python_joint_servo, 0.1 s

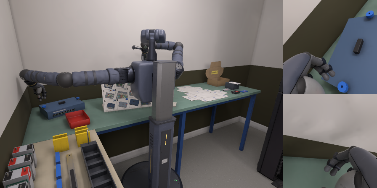R joints 128 36 -96 116 89 -103 104, 465 -144 329, 0 0 -100, 86 -50 0, 30, tips 15 24 124, 24 69 125, 6 69 125, -10 40 66, -21 39 60. L joints 84 94 -83 53 122 -73 -64, 380 728 145, 0 0 -100, -95 32 0, 37, tips 15 -21 124, 24 -73 126, 6 -73 125, -10 -40 66, -21 -39 60. Torso joints 691. Base. Camera -947 565 547, 86 -42 -31, -44 -90 1
right.servo_j([2.240, 0.635, -1.677, 2.026, 1.556, -1.794, 1.816])
right.gripper.move(0.030)
right.move_thumb(0.015, 0.024, 0.124)
right.move_index(0.024, 0.069, 0.125)
right.move_middle(0.006, 0.069, 0.125)
right.move_ring(-0.010, 0.040, 0.066)
right.move_little(-0.021, 0.039, 0.060)
left.servo_j([1.474, 1.649, -1.455, 0.929, 2.137, -1.278, -1.121])
left.gripper.move(0.037)
left.move_thumb(0.015, -0.021, 0.124)
left.move_index(0.024, -0.073, 0.126)
left.move_middle(0.006, -0.073, 0.125)
left.move_ring(-0.010, -0.040, 0.066)
left.move_little(-0.021, -0.039, 0.060)
torso.move(0.691)
base.move(0.000, 0.000, 0.000)

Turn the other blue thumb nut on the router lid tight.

right.servo_j([2.245, 0.633, -1.674, 2.020, 1.561, -1.798, 1.811])
right.move_thumb(0.014, 0.025, 0.124)
right.move_ring(-0.010, 0.040, 0.065)
left.servo_j([1.523, 1.746, -1.451, 1.027, 2.095, -1.299, -1.065])
left.gripper.move(0.060)
left.move_thumb(0.015, -0.009, 0.124)
left.move_index(0.024, -0.085, 0.126)
left.move_middle(0.006, -0.084, 0.125)
left.move_ring(-0.010, -0.039, 0.065)
left.move_little(-0.021, -0.039, 0.059)
torso.move(0.688)
